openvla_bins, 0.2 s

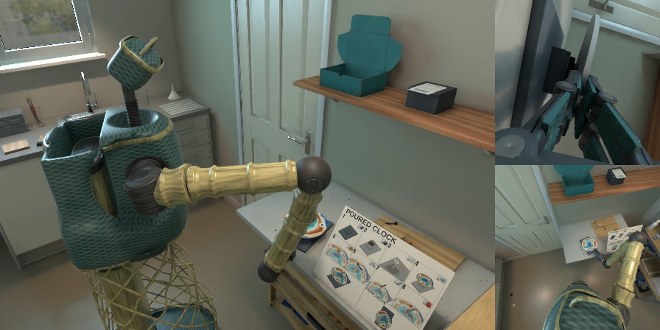R 205 302 1500, 53 -45 72, -4 -86 -51, 6. Base. Camera 1060, -4 -87 -49

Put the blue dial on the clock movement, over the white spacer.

128 128 128 127 128 128 41 128 128 128
